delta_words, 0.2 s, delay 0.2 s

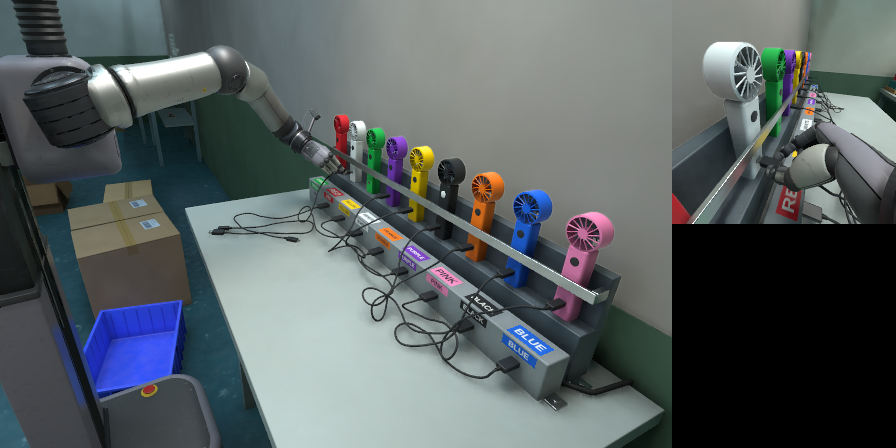R 19 344 1052, 68 69 24, 36 -3 -93, 3, tips 13 28 105, 13 49 106, 6 37 56, -8 35 50. Base. Camera 1269, 0 43 90, 100 -1 0

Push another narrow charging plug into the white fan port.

R right 2 down 2 tipaway 1 ccw 1 close 2t502510497i502490497m500500498r500501497 B500500500
